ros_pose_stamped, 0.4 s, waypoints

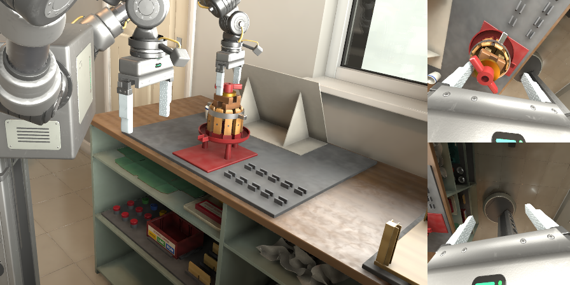R 301 -320 328, 0 0 -100, -57 -82 0, 110. L 548 209 254, 0 -1 -100, -59 -81 0, 106. Base. Camera 319 -1095 598, 14 92 -38, 99 -12 8
right_pose: {position: {x: 0.3007, y: -0.3196, z: 0.3278}, orientation: {x: -0.954, y: 0.299, z: 0.000, w: 0.001}}
right_gripper: {position: 0.1100}
left_pose: {position: {x: 0.5477, y: 0.2092, z: 0.2543}, orientation: {x: 0.950, y: -0.311, z: 0.001, w: 0.003}}
left_gripper: {position: 0.1056}
base: {forward: 0.0000, left: 0.0000, turn_left: 0.000}

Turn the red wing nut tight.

right_pose: {position: {x: 0.3006, y: -0.3206, z: 0.3278}, orientation: {x: -0.954, y: 0.298, z: -0.003, w: 0.001}}
left_pose: {position: {x: 0.5523, y: 0.2308, z: 0.2543}, orientation: {x: 0.944, y: -0.330, z: -0.001, w: -0.001}}
left_gripper: {position: 0.1006}
base: {forward: -0.0005, left: 0.0000, turn_left: 0.000}
